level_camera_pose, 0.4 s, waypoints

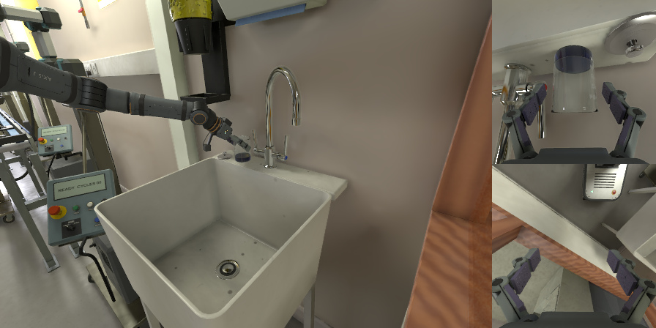R -340 8 -119, 0 100 0, 12 0 99, 106. L -38 304 898, 59 70 40, -57 0 82, 92. Camera 1227, -2 40 92, 100 6 0
R415502220500600500512500599106 L490576474559570540443500582092

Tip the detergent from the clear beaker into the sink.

L490576474559570540443500582062
